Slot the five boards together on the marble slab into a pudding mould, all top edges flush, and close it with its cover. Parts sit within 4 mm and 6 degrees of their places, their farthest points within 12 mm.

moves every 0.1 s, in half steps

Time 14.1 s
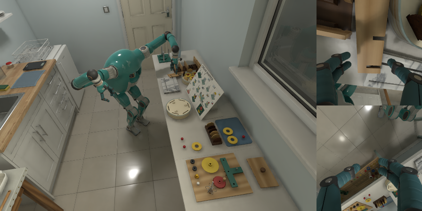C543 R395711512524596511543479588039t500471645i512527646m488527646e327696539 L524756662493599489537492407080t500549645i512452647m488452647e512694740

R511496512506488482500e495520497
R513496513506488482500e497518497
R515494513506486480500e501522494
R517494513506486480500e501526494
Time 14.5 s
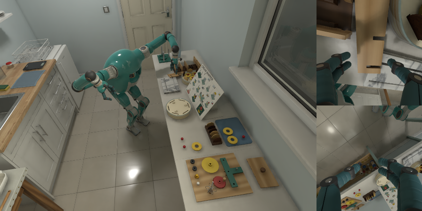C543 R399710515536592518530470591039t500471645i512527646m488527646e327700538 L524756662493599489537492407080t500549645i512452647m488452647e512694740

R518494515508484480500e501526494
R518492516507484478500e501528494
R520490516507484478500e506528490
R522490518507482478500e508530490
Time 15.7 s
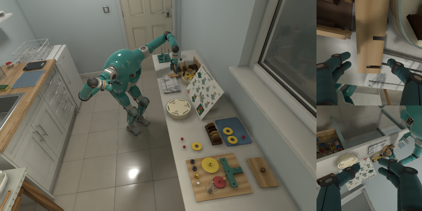C543 R415701528560562550475454586039t500471645i512527646m488527646e337718530 L524756662493599489537492407080t500549645i512452647m488452647e512694740

R537508508509490494500e539524481
R540518503510494500500e543524480
R544526503510496508500e543520482
R548532504509498512500e549514481
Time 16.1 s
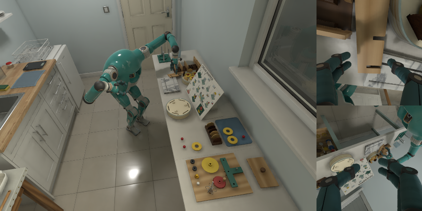C543 R424705529555559559471447580039t500471645i512527646m488527646e346722526 L524756662493599489537492407080t500549645i512452647m488452647e512694740

R552534505508498517500e551512482
R555536506506498519500e556514483
R556532510502498520500e558510485
R556530514500498520500e555504488
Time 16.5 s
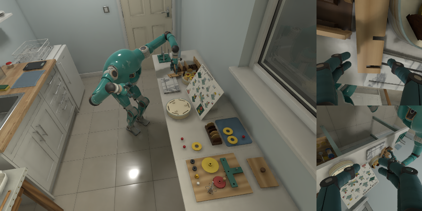C543 R436713531546564562478441578039t500471645i512527646m488527646e358725522 L524756662493599489537492407080t500549645i512452647m488452647e512694740

R555526518498498521500e557498489
R556522520496498519500
R554520523494498520500
R553518525492498520500
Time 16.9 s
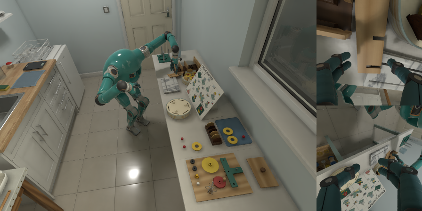C543 R448718535534572560487440579039t500471645i512527646m488527646e371723520 L524756662493599489537492407080t500549645i512452647m488452647e512693740

R549514526488500519500e556480496
R544510525486500520500e549468497
R543508525485500518500e547466500
R538506524485500516500e546468502
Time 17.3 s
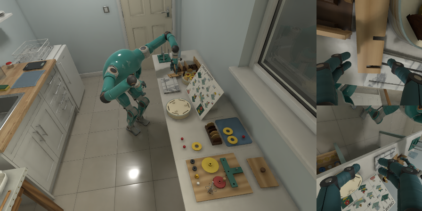C543 R457720541523582552495448585039t500471645i512527646m488527646e383717519 L524756662493599489537492407080t500549645i512452647m488452647e512694740

R536504523483500516500e544468505
R533502519481502516500e544466506
R531500518481504515500e541462507
R526498515480504513500e535462509
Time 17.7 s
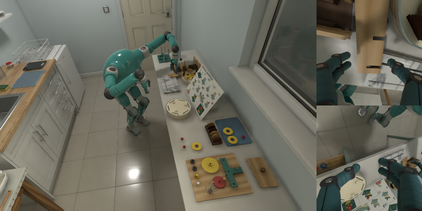C543 R463721544514590541501458591039t500471645i512527646m488527646e393709521 L524756662493599489537492407080t500549645i512452647m488452647e512694740

R521496514480504511500e533464509
R519494512482504510500e527462510 Le500500500
R518494508482504510500e525464511 Le500504500
R516492507481504508500e525462513
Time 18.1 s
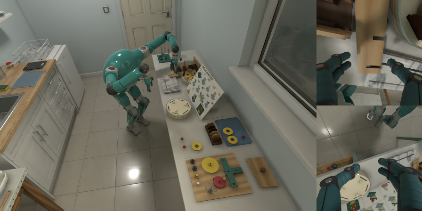C543 R467720546507596528507472596039t500471645i512527646m488527646e399701523 L524756662493599489537492407080t500549645i512452647m488452647e512694740

R513492505481506506500e521468512
R511492504481506506500e519468512
R509492502483504506500e513470511
R508492500485504505500e511470512
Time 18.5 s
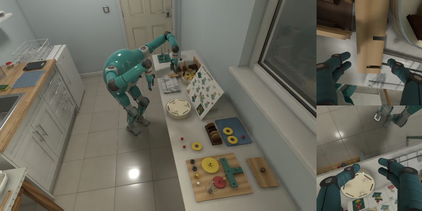C543 R470718546503599513512487598039t500471645i512527646m488527646e403694526 L524756662493599489537492407080t500549645i512452647m488452647e512694740

R508490498486506503500e510476510
R506490499488506503500e506478509
R504494499490504502500e508480508
R502494500490502502500
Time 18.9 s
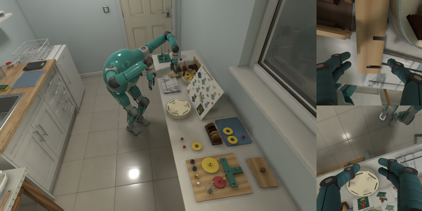C543 R471716546501600504516496599039t500471645i512527646m488527646e405689528 L524756662493599489537492407080t500549645i512452647m488452647e512694740

R502494500492502502500
R502496500494502501500
Re501490504
hold
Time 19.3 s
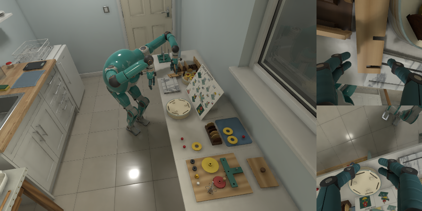C543 R472715546500600500517500598039t500471645i512527646m488527646e406687529 L524756662493599489537492407080t500549645i512452647m488452647e512694740

hold
hold
hold
L506510501
L513520501498500498500
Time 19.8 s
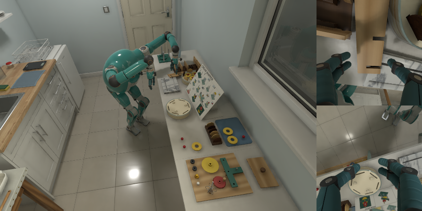C543 R471715546500600500517500598039t500471645i512527646m488527646e406687529 L524757662493599489537492407080t500549645i512452647m488452647e512694740

L515530501
L515534501
L508534500
L502528500
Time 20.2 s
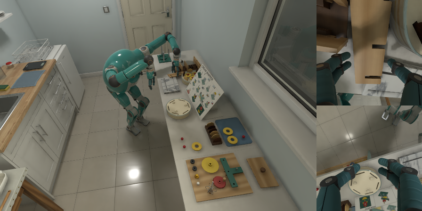C543 R471715546500600500517500598039t500471645i512527646m488527646e406687529 L527764662493599488537491408080t500549645i512452647m488452647e513696740

L500518498
L500510498
hold
L500502500
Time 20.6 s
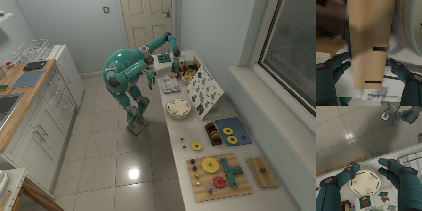C543 R471715546500600500517500598039t500471645i512527646m488527646e406687529 L527766662493599488537491408080t500549645i512452647m488452647e513696740

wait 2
Lt500496500i500504500m500503500
Li500505500m500504500
Lt500496500i500505500
Lt500497500i500505500m500504500
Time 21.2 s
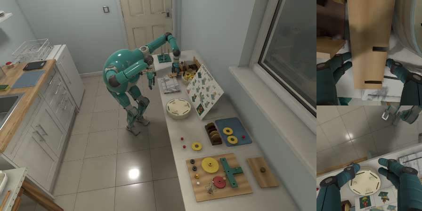C543 R471715546500600500517500598039t500471645i512527646m488527646e406687529 L527766662493599488537491408072t500545645i512456647m488455647e513696740

Li500505500m500504500
Lt500496500i500501500m500504500
Lt500501500m500505500
Lt500499500m500500499
Lt500486499i500511499m500510499
Lt500471495i500521497m500520497
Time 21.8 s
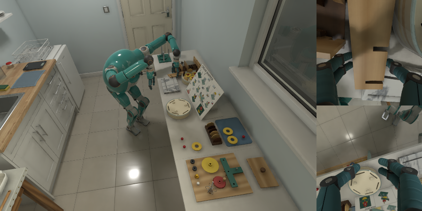C543 R471715546500600500517500598039t500471645i512527646m488527646e406687529 L527766662493599488537491408069t500544645i512458647m488458647e513696740

Lt500463490i500529495m500528495
Li500528494m500528494
Lt500463489i500530493m500530493
Lt500464489
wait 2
R508500508 L496488499
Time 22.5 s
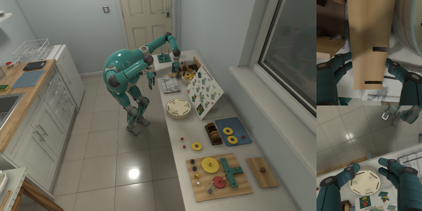C543 R472715546500600500517500598039t500471645i512527646m488527646e406687529 L527766662493599488537491408065t500541645i512459646m488459646e513696740

R514500517504502499500e508490507 L491472496
R523500528507504496500e508480510 L482452494
R530502534511504495500e511482512 L475434491
R539504545517504494500e521488514 L467416489
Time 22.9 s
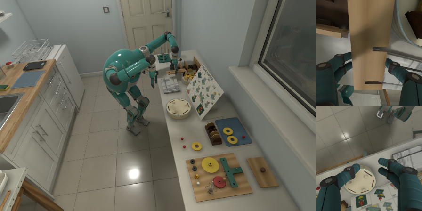C543 R477716553503600507520492598039t500471645i512527646m488527646e408684531 L523754660493599488537491408065t500541645i512459646m488459646e512694740

R547504553523506491500e525500511 L462402484498502500500
R552502560530510489500 L459400472490512502500
R555504564536510488500 L458408460479524505500
R558506565540512487500 L462426441466534505500
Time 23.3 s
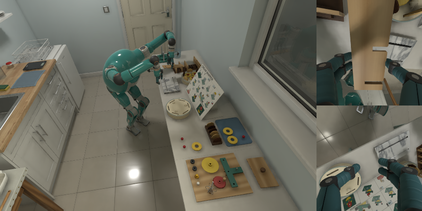C543 R490717566512595530524468592039t500471645i512527646m488527646e414686533 L514734653490597477526481405065t500541645i512459646m488459646e512691739

R558506567540512487500 L469448425460540503500
R558506567541510489500 L475472415457542499500e509494484
R558506565539510489500 L480488412454540498500
R554506560533508493500 L484498409454540494500
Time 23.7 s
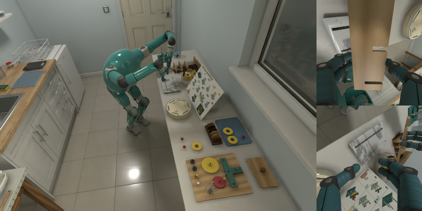C543 R501717580521583552527444578039t500471645i512527646m488527646e420694534 L509728636481587455500454411065t500541645i512459646m488459646e514690735

R547504555525506494500 L485506407453538490500
R539504545518504496500 L487508405457532489500
R530502534513502495500 L486508411465524489500
R522502524507502496500 L489508433476514493500e519508459
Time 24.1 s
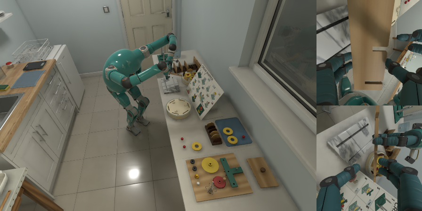C543 R510718590526573563527432568039t500471645i512527646m488527646e427698537 L505729616474572436476431432065t500541645i512459646m488459646e520693727

R514502517504502499500 L494506454487508495500e513502475
R507500511 L497502478493502497500
hold
hold
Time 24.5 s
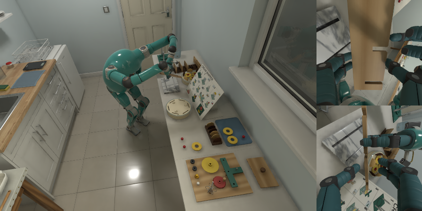C543 R512718593526572564527431567039t500471645i512527646m488527646e428699538 L504729609473568432472427437065t500541645i512458646m488459646e522694723

hold
R504510499500504500500t500504500i500496500m500496500
R507522503500506502500
R508528510t500504500i500496500m500496500
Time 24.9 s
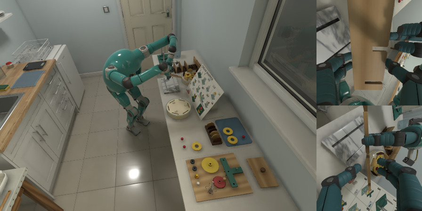C543 R513720593527572563529431566034t500474645i512525646m488525646e428700538 L504729609473568432473427437065t500541645i512458646m488459646e522694723

R510528518t500504500i500496500m500496500
R508524519t500504500i500496500m500496500
R507518515t500504500i500496500m500496500
R504510509t500504500i500496500m500496500
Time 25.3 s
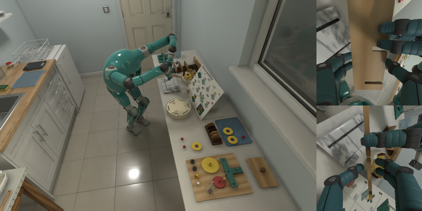C543 R515726596527572563530431566025t500479645i512520646m488520646e430702539 L504729609473568432473427437065t500541645i512459646m488459646e522694723

R501506506t500504500i500496500m500496500
R500502502t500504500i500496500m500496500
Rt500504500i500496500m500496500
Rt500504500i500496500m500496500
Rt500504500i500496500m500496500
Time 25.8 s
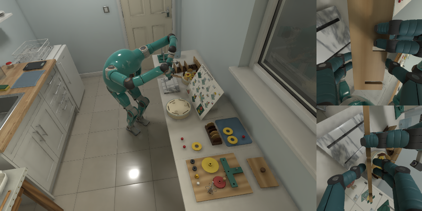C543 R515726597527572563530431566012t500485645i512514646m488514646e430702539 L505729609473568432473427437065t500541645i512458646m488459646e522694723

Rt500504500i500496500m500496500
Rt500504500i500496500m500496500
Rt500504500i500496500m500496500
Rt500499500i500498500m500495500
Rt500507497i500495498m500495498
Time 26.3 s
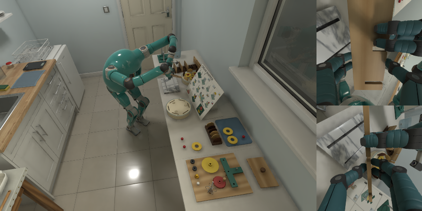C543 R515726597527572563530431566006t500487646i512511647m488510647e430702539 L505729609473568432473427437065t500541645i512458646m488459646e522694723

Rt500520489i500486493m500486493
Rt500530481i500478488m500479488
Rt500530480i500477487m500477487
Ri500477488
Rt500529482 L500500500
hold
Lt500472493i500523496m500523496
Lt500490499i500508500m500508500
L500498502t500501500i500499500m500499500
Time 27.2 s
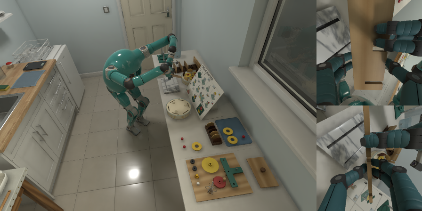C543 R515726597527572563530431566001t500491644i512509646m488509646e430702539 L504729609473568432473427437066t500542645i512458647m488459647e522694723

Lt500502500i500498500m500498500
L500498502t500503500i500497500m500497500
R500500500498500500500 L502498502t500503500i500496500m500496500
L503496503t500509500i500492500m500492500
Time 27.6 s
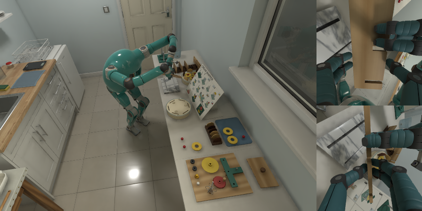C543 R515726597527572563530431566001t500491644i512509646m488509646e430702539 L505729610473568432473427437072t500545645i512455647m488456647e521694723

L505488511t500507500i500494500
L509478523m500496500
L519462541
L530450561500498500500
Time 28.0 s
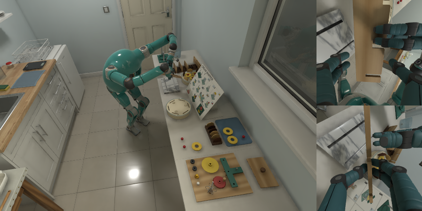C543 R515726597527573563530431566001t500491644i512509646m488509646e431702539 L507724615473568432473427437086t500552645i512449647m488449647e519693728

L553458582499482506500
R498500502500498498500 L577476598499462515500
R493510514501482494500 L588500599500446520500
R486520528501462487500 L590518593501438524500
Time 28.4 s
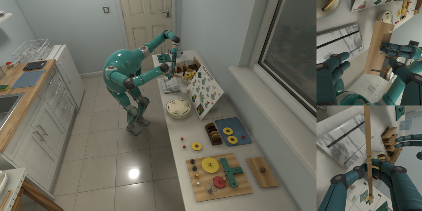C543 R515727597527573563527431567001t500491644i512509646m488509646e431703539 L520718632482566427491425434086t500552645i512449647m488449647e506692746

R483526533502446481500 L586526583506434527500
R485524532499436476500 L583526578508432529500e455498539
R487522532494432475500 L575524571512434528500e471502525
R487518532492430475500 L572520568514434528500
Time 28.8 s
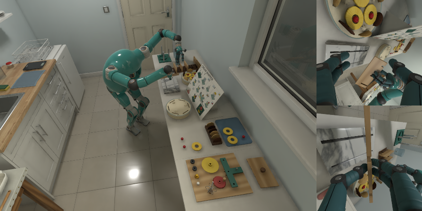C543 R511733605506571570481432571001t500491644i512509646m488509646e438709545 L541724652508569428544433440086t500552645i512449647m488449647e496691756

R488518529490430474500 L572520568519434529500
R488518529486432472500 L572520566521436530500
R488518529481434471500 L571522562523438530500
R486516530479436472500 L574522564527438531500
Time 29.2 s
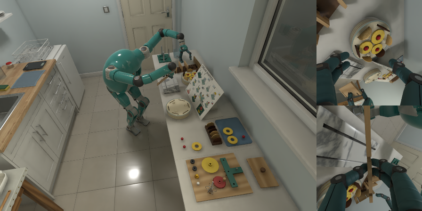C543 R508736611487578562440444558001t500491644i512509646m488509646e447708556 L555728665520580444578452459086t500552645i512449647m488449647e498690754

R486516530477436470500 L579522569532440532500
R486518530475438471500 L583522570534442533500
R484518530473442471500 L586526571534446531500
R484518530474446473500 L587528571533452529500
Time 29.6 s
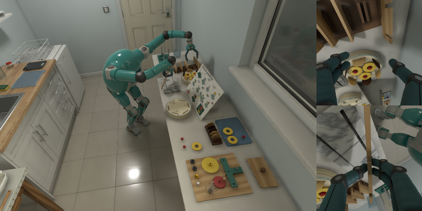C543 R504741618482592535407472525001t500491644i512509646m488509646e451704564 L575734683515596477599484495086t500552645i512449647m488449647e510694743

R483522533472450474500 L581530568530462524500e560518419
R481528535467452472500 L573532562525470519500
R482528531472460476500 L558532549520480514500
R488528519482474485500 L533534529512490510500
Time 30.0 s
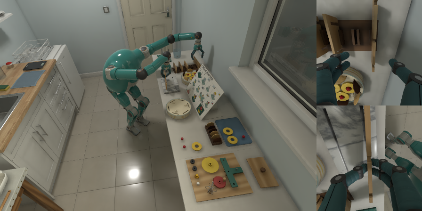C543 R501747624493599508400493493001t500491644i512509646m488509646e452701569 L590741697501600497598499518086t500552645i512449647m488449647e522699726

R494522510492488493500 L517526513507496503500
R497510505498496498500 L507512505504498499500
hold
hold
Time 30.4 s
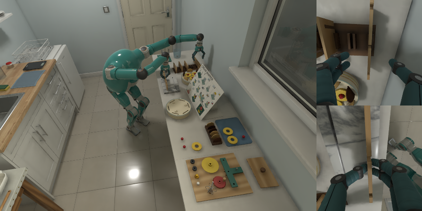C543 R500750625495600504401495488001t500491644i512509646m488509646e453701570 L592744699500600500598500520086t500552645i512449647m488449647e523700723

hold
R502502498 Lt500489500i500508500m500508500
R503506497 L500502500t500485500i500512500m500511500
R504510499502500498500 L500504500t500488500i500512500m500511500
